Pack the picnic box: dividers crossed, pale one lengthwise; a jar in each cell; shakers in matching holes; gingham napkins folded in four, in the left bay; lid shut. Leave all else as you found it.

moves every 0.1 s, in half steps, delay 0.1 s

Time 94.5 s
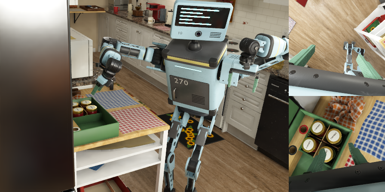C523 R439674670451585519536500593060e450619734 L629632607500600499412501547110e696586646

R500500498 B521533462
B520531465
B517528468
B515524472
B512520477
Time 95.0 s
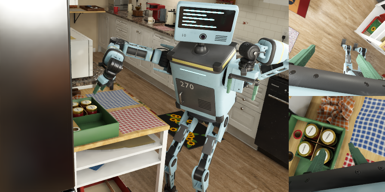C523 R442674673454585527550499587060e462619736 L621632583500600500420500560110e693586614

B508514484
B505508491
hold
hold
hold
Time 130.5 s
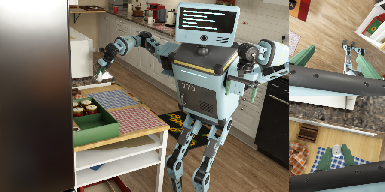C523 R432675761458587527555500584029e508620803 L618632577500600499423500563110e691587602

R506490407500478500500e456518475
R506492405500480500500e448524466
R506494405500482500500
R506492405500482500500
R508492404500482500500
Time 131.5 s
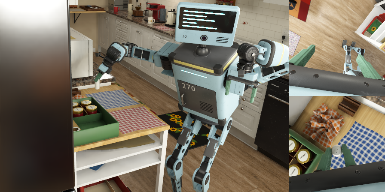C523 R435671711452587512524500597029e479635779 L618632577500600499423501563110e691587602

R496498405500474502500
R494502405500472502500e470522427
R489502404500472500500e474518428
R489500402500474500500e476518429
R491502404500474500500
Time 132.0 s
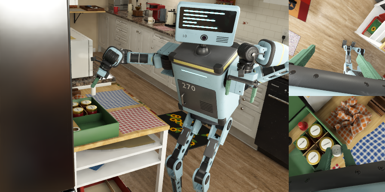C523 R432671682450587499498500600029e469643759 L618632577500600499423501563110e691586602

R491500404498474500500
R491500404498474500500
R491502404500472502500
R491502404500472502500
R491500404498474500500
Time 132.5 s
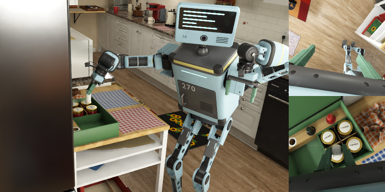C523 R430671656452587487472500596029e465647738 L618632577500600499423501563110e691587602

R491500404498474500500
R491502404500474500500
R493502403500474500500
R493500403498472500500
R491500404498472500500
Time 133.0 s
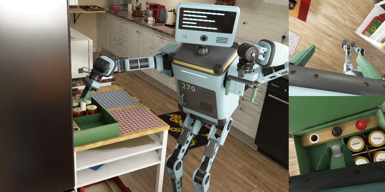C523 R427671629457587475450500586029e466646717 L618632577500600499423501563110e691587602

R492502408498474500500
R495502423498474500500
R495504440498474500500
R492518444500484500500
R490534443
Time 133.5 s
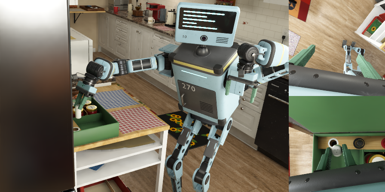C523 R425672608465587465430501572029e471643698 L618632577500600499423501563110e691587602

R490540455
R491540475
R492532492
R495520497
R497508497
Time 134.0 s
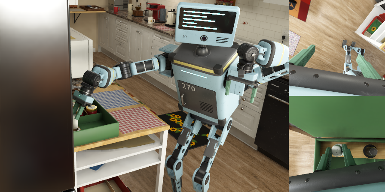C523 R423682599465587465430500571029e478644686 L618632577500600499423501563110e691587602

hold
hold
hold
R500500502
R502502502
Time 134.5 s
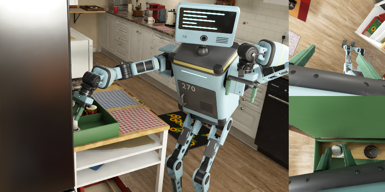C523 R423683599465587465430500571029e478644686 L618632577500600499423500563110e691587602

R502504500
R502506500
R504508499
R502510502
R500510502
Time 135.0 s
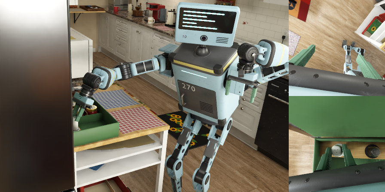C523 R423684599465587465430500571029e478645686 L618632577500600499423500563110e691587602

R500512500
R500510500
R500510500
R500510500
R500510500
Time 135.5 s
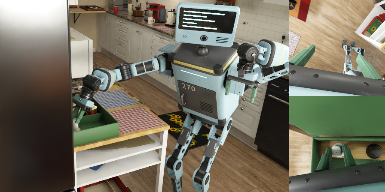C523 R423687599465587465430500571029e478647687 L618632577500600499423500563110e691587602

R500510500
R500510500
R500510500
R500510500
R500510500
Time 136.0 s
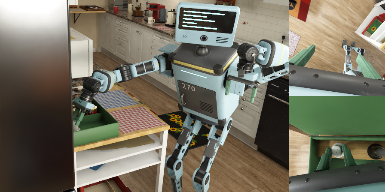C523 R423690599465587465430500571029e478648686 L618632577500600499423500563110e691587602

R500510500
R500510500
R500510500
R500510500
R500510500
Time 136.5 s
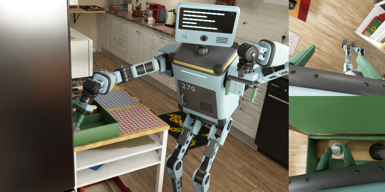C523 R423693599465587465430500571029e478649687 L618632577500600499423500563110e691587602

R502510500
R502510500
R500510500
R500508500
R500506500
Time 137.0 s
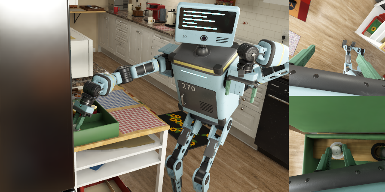C523 R423696599465587465430500571029e479651686 L618632577500600499423500563110e691587602

hold
R500500500
hold
hold
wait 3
R500500500500500500513
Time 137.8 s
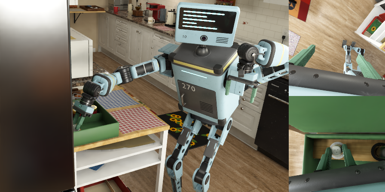C523 R423696599465587465430500571029e479651687 L618632577500600499423500563110e691587602

hold
hold
hold
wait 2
R500492502
R502482502
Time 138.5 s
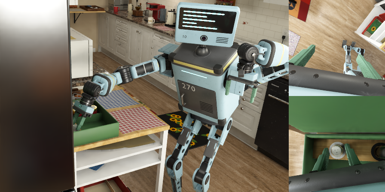C523 R423696599465587465430500571042e479651687 L618632577500600499423500563110e691587602

R505466503
R508454508
R516440517
R528436527
R542456540505500495500
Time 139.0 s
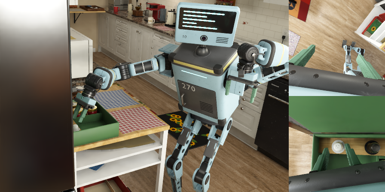C523 R426683602465587465430500571042e476647691 L618632577500600499423500563110e691587602

R553480548510502490500
R563496554512504487500
R568504559512504487500
R571506560512502487500
R571506562512502487500
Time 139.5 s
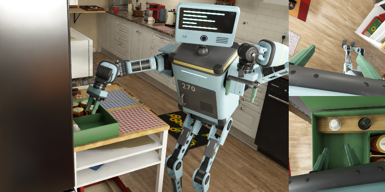C523 R443679616472592473432501573042e470647704 L618632577500600500423500563110e691587602

R571506560512504487500
R571506560512504487497
R571504560512502487497
R571504562512502487500e496514529
R571504562512504487500e494502530
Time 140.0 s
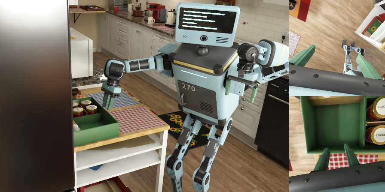C523 R462680632481597482433501575039e467649715 L618632577500600500423500563110e691587602

R572504560512504487500e493488532
R572504560512502487500e493480532
R571502560512502487500e493478532
R571504560512504487500e494486528
R570504558512504487500e495480526
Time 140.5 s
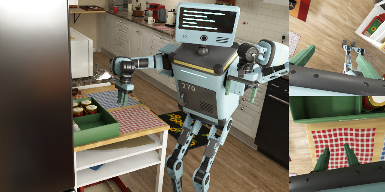C523 R481681649491599492436500577039e465646724 L618632577500600500423500563110e691587602

R560502550510502488500e497482523
R545500539508502490500
R532502526507502492500
R519502514
R510502508502500498500
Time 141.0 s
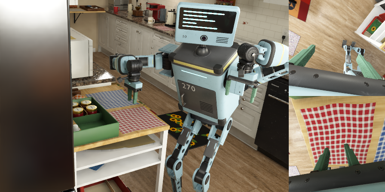C523 R494681659499600499437500578039e465644729 L618632577500600499423500563110e691587602

hold
hold
hold
R500500498
R503500493 B500499499
R506500490500498500500 B500497497
